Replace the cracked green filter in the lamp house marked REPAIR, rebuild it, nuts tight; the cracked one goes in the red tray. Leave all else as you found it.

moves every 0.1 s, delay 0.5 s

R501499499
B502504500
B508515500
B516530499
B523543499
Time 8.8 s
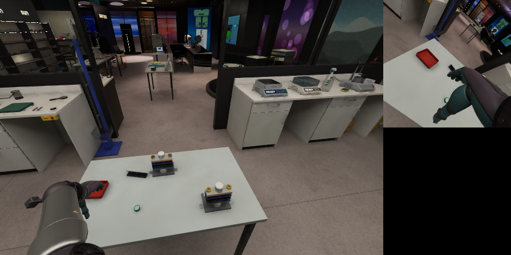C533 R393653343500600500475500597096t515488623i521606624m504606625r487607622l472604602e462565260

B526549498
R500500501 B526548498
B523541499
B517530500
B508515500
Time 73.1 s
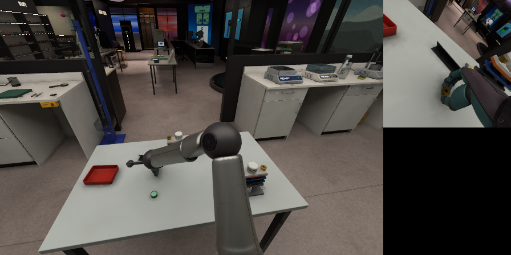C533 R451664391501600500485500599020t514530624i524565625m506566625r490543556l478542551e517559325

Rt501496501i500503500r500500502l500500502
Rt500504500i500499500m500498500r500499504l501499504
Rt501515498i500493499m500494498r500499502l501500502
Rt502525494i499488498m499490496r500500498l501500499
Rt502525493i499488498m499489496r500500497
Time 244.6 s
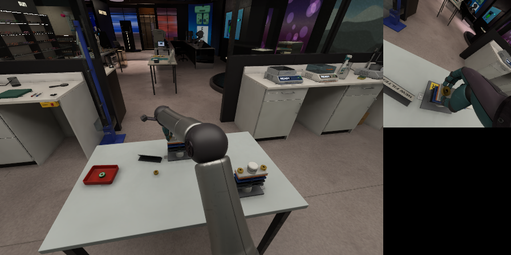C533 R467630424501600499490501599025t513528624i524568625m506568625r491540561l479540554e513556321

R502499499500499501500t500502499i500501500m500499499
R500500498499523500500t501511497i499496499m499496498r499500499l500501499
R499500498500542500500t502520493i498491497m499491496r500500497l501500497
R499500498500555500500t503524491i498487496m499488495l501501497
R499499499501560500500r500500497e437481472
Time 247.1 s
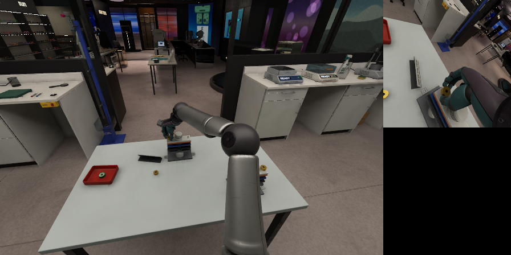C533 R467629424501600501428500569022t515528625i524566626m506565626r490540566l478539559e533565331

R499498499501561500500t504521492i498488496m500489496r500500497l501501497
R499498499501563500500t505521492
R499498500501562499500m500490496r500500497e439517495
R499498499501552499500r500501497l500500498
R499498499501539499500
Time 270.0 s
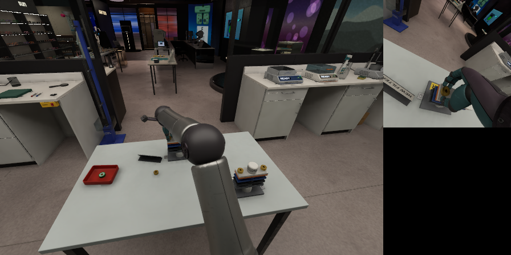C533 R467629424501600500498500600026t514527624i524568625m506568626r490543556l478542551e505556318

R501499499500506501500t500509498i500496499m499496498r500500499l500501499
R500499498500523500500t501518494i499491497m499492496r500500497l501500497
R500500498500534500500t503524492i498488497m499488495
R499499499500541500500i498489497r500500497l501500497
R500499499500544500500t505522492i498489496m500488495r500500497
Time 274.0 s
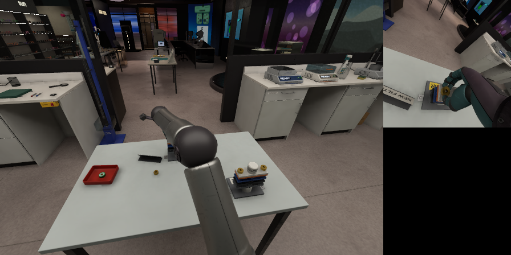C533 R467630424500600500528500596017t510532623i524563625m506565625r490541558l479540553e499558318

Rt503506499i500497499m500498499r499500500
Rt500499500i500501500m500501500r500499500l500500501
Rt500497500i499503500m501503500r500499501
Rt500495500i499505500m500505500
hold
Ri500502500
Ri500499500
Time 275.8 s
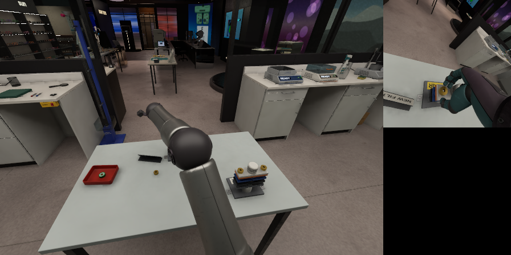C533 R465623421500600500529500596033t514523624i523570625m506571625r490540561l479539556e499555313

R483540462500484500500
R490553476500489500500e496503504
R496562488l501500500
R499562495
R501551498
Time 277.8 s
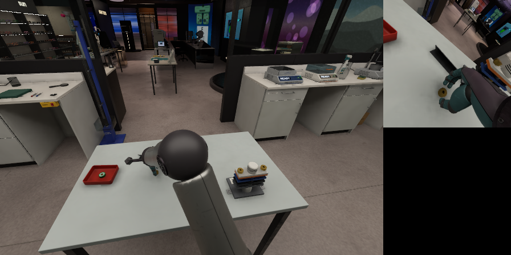C533 R450661391500600500485500599034t515522624i524571625m506571625r490540566l479539559e493553306

Ri500490500
Rm500495500
Rt500504500i499496500m500494500
Rt500504500i499498500
Rt501500500i499500500m500499500
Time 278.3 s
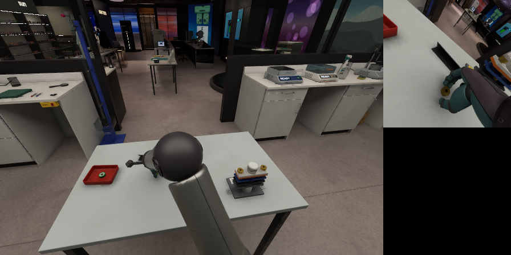C533 R450664391500600500485500599034t515522624i524571625m506571625r490540566l479539559e492554307

Rt501509498i499495499m500496498r500501498l500500499
Rt502519494i499491497m500492496r500500497l500500497
Rt502525491i499488496m499489495
Rt501520493i499490497m499491496r500500497
Rt501516495r500500497l501501498
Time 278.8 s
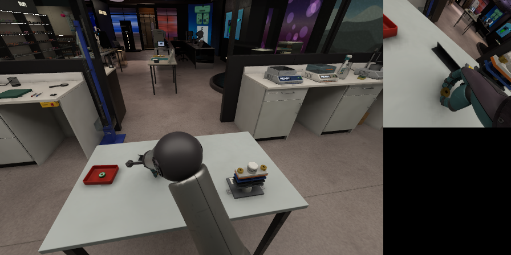C533 R450664391500600500485500599021t515528625i524563625m506564626r490540566l479539559e492554307

Rr500500497l501501498
Rr500500497l501501498
Rt501516495r500500497l500500498
R501498500
R501491500r500501497l500500498
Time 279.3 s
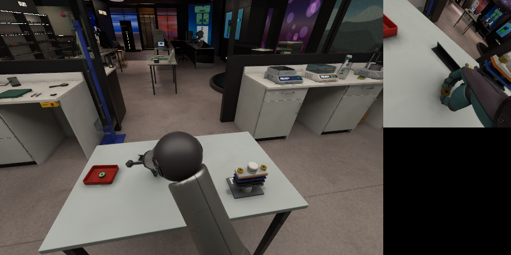C533 R450664391500600500485500599017t515530624i524562625m505563625r490540563l479539557e492554307

R501482500
R501469499
R501458499r499501499l500501499
R501449499
R501445499
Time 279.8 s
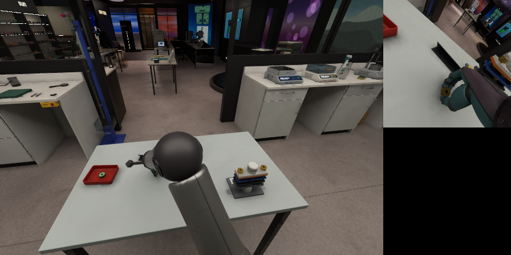C533 R450663391500600500485500599017t515530624i524561625m505563625r491540558l479540553e492553307

R501443499m501492497r500502499l500501499
R501442500t501519494i498489496m500490496
R501442499t501521493i498488496m500489496
R503443500499499500500t501524491i498487495m500488495
R509449506499496500500t502524492m500488495
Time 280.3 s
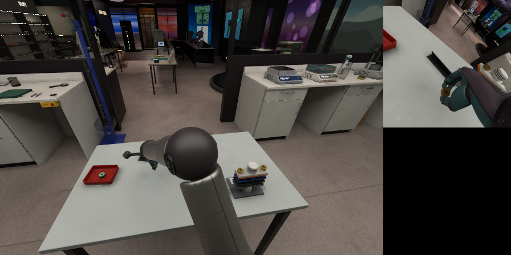C533 R450646391500600501485499599017t515530624i524561625m505563625r490541557l478541552e501547302

R518458514499492500500
R529473524500486501500i497488496
R538487531500482501500
R543496535500479501500
R544499536500479500500t504520494i498490497m499490496e535510530
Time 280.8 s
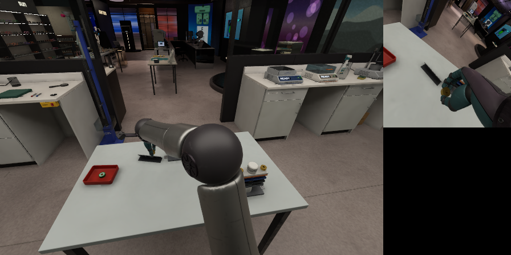C533 R450624391500600500484500599017t514530624i525561625m506563625r490543556l478542551e507543297

R544499536501478500500t504521493i498489496m499489496
R544499536501478500500t504518494i498490497m500490496
R545500536501478500500t502514496i498492497m500493497
R544500536500479500500t502516495m500492497
R544500535500479500500t502518494i498490496
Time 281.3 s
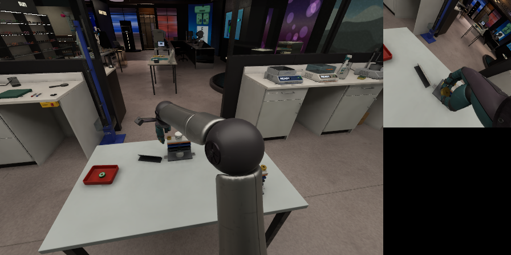C533 R465615404500600499459501591017t513530624i524561625m506563625r490543556l478542551e520544304

R543501534500479500500t502521493i498489496m500490496
R536512528500482501500t502523492i498488496m499489495
R527524521500487501500t503524492m499488495
R515529511500493500500i497487496
R506526505501497500500
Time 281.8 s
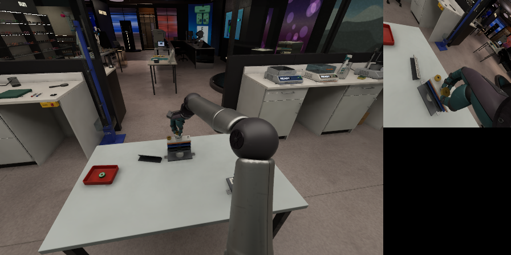C533 R484616420500600500433501574017t515529624i524561625m506563625r490543556l478542551e535553319

R501516500t502517495i498491497m500492497
Rt502515496i498492497m501493497
R500502499t501513496m501494497
Ri499493497
Ri499493498m500494498
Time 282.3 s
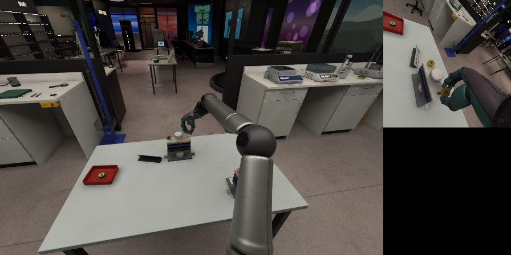C533 R494623428500600499421500561017t515530624i524561625m505563625r490543556l478542551e541564329

Rt502516495i499492497
Rt502517495m499492497
Ri498491497
hold
R500500498
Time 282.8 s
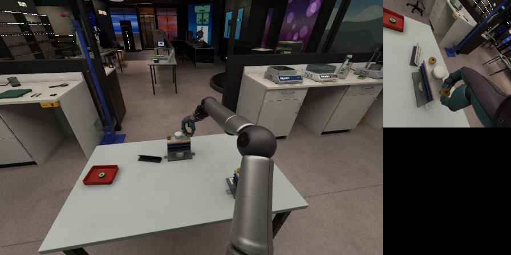C533 R495626429500600500420500560018t514529624i524561625m507563625r490543556l478542551e542565330

hold
hold
R500499499
hold
R499499499
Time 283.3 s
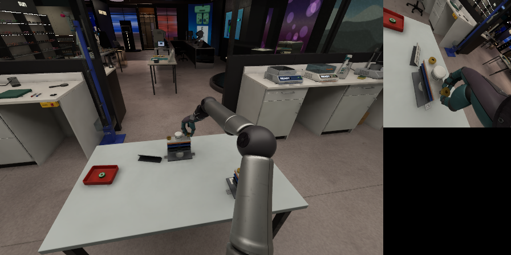C533 R494626429500600500420500561018t515529624i524561625m506563625r490543556l478542551e542565330

R498500499
R498501499
R498503499
R499504499
R500504499
R500503499500505500500
R500502499500514500500
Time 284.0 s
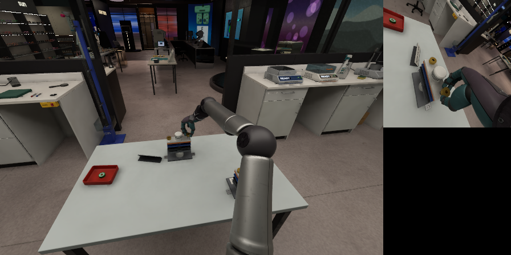C533 R494627429500600500420500561018t515529624i524561625m506563625r490543556l478542551e542565330

R500500499500528500500
R499501499500544499500t502520494i498490497m500492497
R500501499500555499500t502524492i498488496m500490496
R500501500500560500500t503525491i498487495
R500500500500562500500
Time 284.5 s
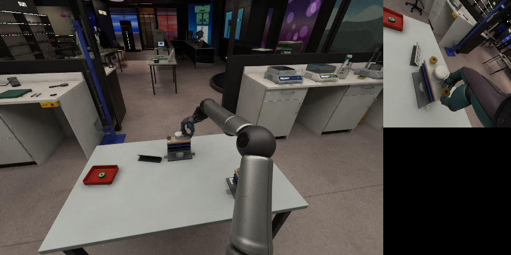C533 R493628428500600500424500565018t515529624i524561625m506562625r490543556l478542551e541564329

R501500500500563500500m500489496
R500499500501561499500i498489496
R500499499501551499500
R500499499501538498500
R500499499500522499500t506523492
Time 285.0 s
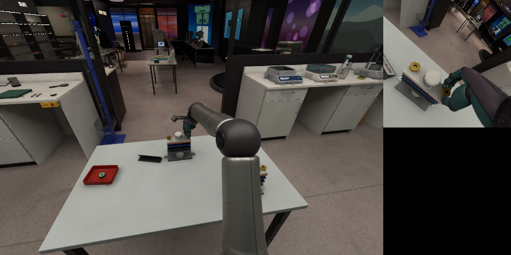C533 R493629429499600499490501599017t513529624i524560625m506563625r490543556l478542551e520553319

Rt506522493m499489496
Rt506520494i498490497m499490496
Ri498491497
R500500499500500500500t504516495i498492497m500493497
Rt503513496i498493497m500494497
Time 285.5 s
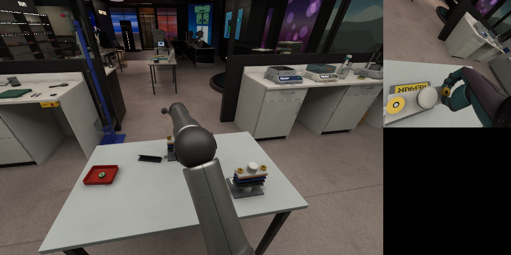C533 R494628429500600500555500583017t513530624i524560625m506563625r490543556l478542551e499559319

Rt504514496i498492497m500493497
R500500499500498500500t503511497i499494498m500495498
R500499499500490500500t501503500i500498500m500498500
R501500498500478500500t500499500i500501500m500501500
R501500498499462500500t500497500i500503500m500503500
R502501498499448501500t500495500i500506500m500505500
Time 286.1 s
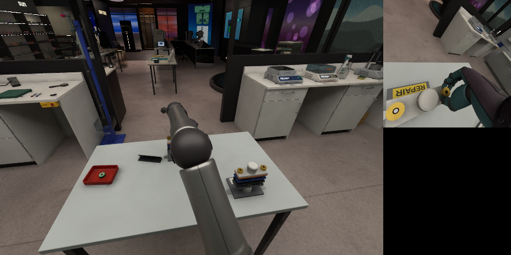C533 R494629429500600500557500582018t514529624i524561625m506563625r490543556l478542551e498560319

R503500498500441501500t500495500i500507500m500505500r500499502l500499501
R504499499501439501500t500498500r500498506l501498505e576499513
R503497499501438501500i499502500m500501500r500498505l500498504e577513522
R503497500501437501500t501504500i499498500m501497500r500498508l501498507
R503496500501444501500t501506500i500495500m501494500
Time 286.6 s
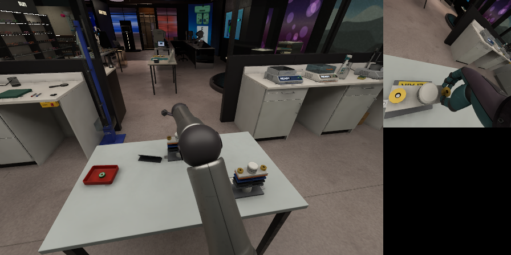C533 R493629429500600499523501597024t514526624i524564625m506567626r490543556l478542551e508555317

R504497500501456502500i500495500
R503498499501479502500t500504500i500495500m500495499
R502499499500502501500t500504499i500499500m500498499
R500499498500527500500t501513496i499495498m499494497r500501498l500500498
R499500498499546500500t502522492i498490496m499490495r500500497
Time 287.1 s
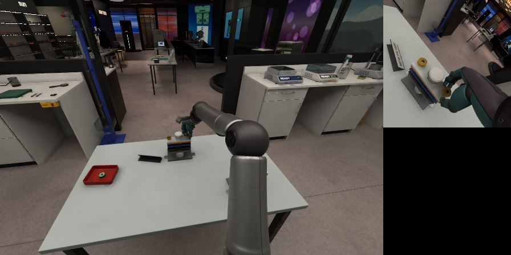C533 R493629428501600499444502583028t515526624i524568625m506569626r490540563l479539557e532557323

R499500498500557500500t503523491i498489496m499489495l501500497
R499499499501561500500t503523492i498489497m500488496r500500497
R499498499501562500500m500488496r500500497l501501498
R499498499501563500500l500500498
R499498499501560499500t505522492i498489496r500500497l500500498
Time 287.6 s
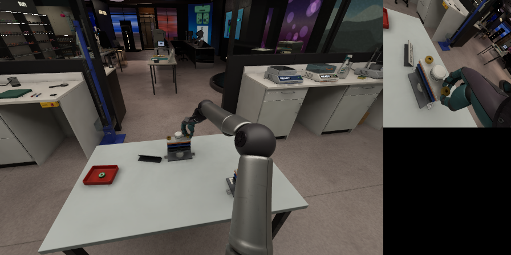C533 R494629428500600499443501582018t515531624i524564625m506564625r490540564l479539558e536558325

R499498499501550499500
R500497499501532498500t503513496i499493498m500492497
R500498499500507499500t500502500i500499500m500499500r500500501l500500501
R501498499500483499500t499498500i500502500m500502500
R501499499500461500500t500496500i500504500m500504500
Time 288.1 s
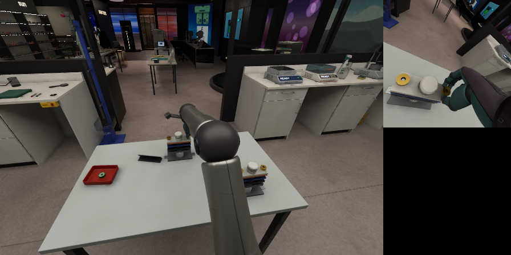C533 R494629428499600499529501596017t514532624i524564625m506564625r490540560l479539554e507555317

R501500499500447500500i500504500
R502500499500440500500
R503499500500439500500i500501500
R503498500500438501500t500499500r500500501
R503497500501438502500t501503501i500496500m500495500r499500506l500500505e571529531
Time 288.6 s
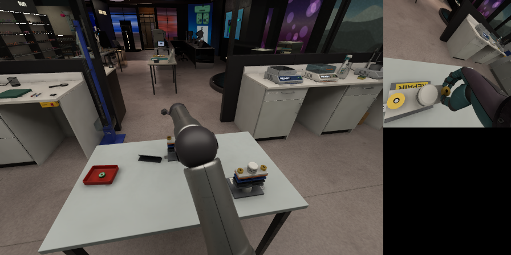C533 R494629428500600499535500594023t514529624i524566625m506567626r491540560l479539555e504555317

R503497500501446502500
R503497500501460502500i500496500m500495500
R502498500500483501500t501503499i500499500m500498499
R501499499500507501500t501513496i499495498m500495497r500501498l500500498
R500500498500531500500t502522492i498491497m499491496r500500497l501500497
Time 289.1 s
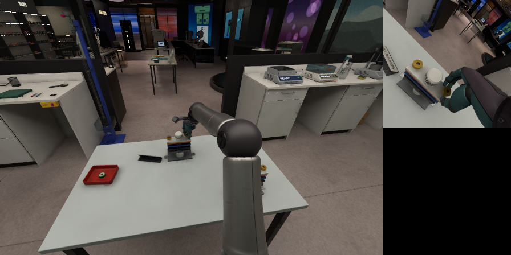C533 R494629428502600499449502586026t514527624i524568625m506568625r490540562l479539556e533557324

R499500498500549500500t502524491i498489496m499490495
R499500498500558500500t502524492i498488497m499489496r500500497l501501497
R499499499500561500500t503523492r500500497
R499499499501562500500l501500498
R499498499501563500500r500500497l500500498
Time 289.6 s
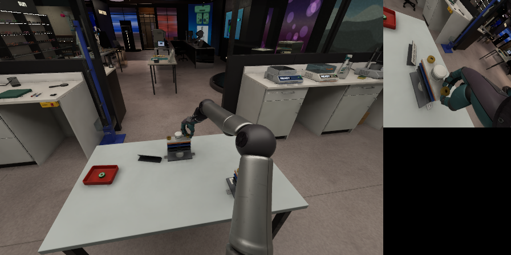C533 R494629428500600500433500574019t515531624i524564625m506564625r490540565l478539558e539561326

R499498500501558499500
R499498500501547499500t503522492r500501497l500500498
Rt501511497i499494498m500494498r500500499l500500499
R500498499501503499500t500501500i500501500m500501500r500500501l501500501
R501499499500478499500t501498500i500503500m500502500
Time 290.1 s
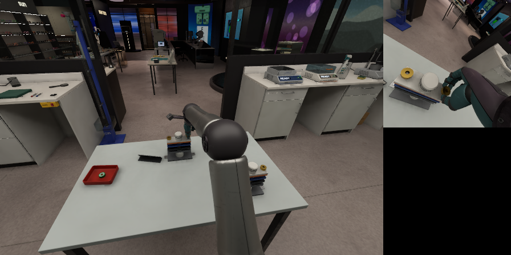C533 R494629428499600499515501599017t514532624i523564625m505564625r490540561l479540555e511554317

R501499499499457500500t501496500i500505500m500504500r500500502
R502500499499445500500m500503500
R503500499500440500500i500502500
R502499499501439500500t500498500r500500501l500500501
R502498500501438501500t500498500r500500502l500500502e576519526
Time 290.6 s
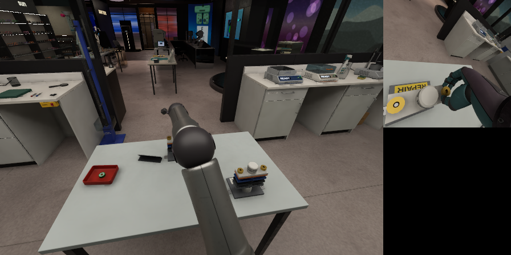C533 R494629428500600500545500589021t514530624i524565625m505566625r490540560l479540554e502557317

R502497500501439502500t501504500i500496500m501495500r500500505l500499505
R503497500501448502500
R503497500501464502500i500495500m501495500
R502499499500488501500t500501500i501500500m500500499
R501499499499512501500t500510497i500496499m500496498r500500499l500500499
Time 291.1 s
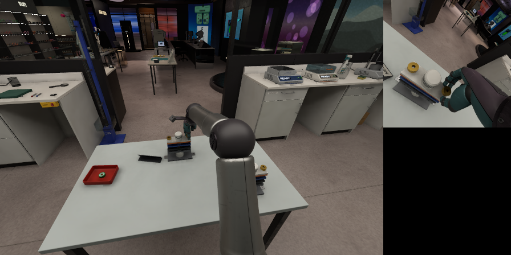C533 R493629428502600499462501593028t514526624i523569625m505569625r490540561l479540555e528555321

R499500498499535500500t501519493i499492497m500491496r500500497l501500497
R498500498500551500500t502524491i498488496m499489495
R498500498500559500500t503522492r500500497
R499499499501562500500t504522492i498489497m499489496r500500497l501500497
R499499499501562500500
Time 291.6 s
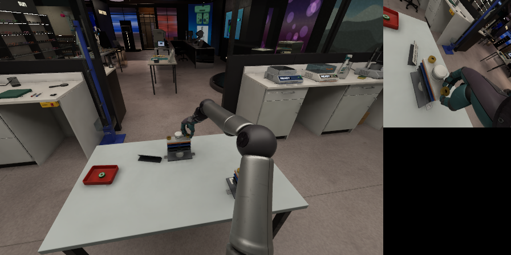C533 R494629428500600500427500569021t515529624i524565625m506565625r490540566l479539559e540562328

R499498499501563499500t505522492r500500497
R499498500501556499500r500500497l500500498
R499498500501545499500
R499498500501528499500
R500498499500514499500r500501498l500501499
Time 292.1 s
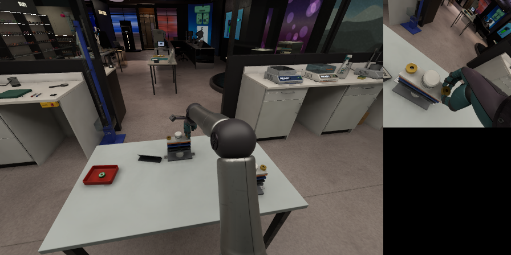C533 R494629428499600499500501600017t513532623i524564625m505564624r490540561l479539555e516553318

hold
hold
Rt505522492i498489496r499501499l500501499
Rt505520493m500490496
R500498499500494500500t502509498i499495499m500495499
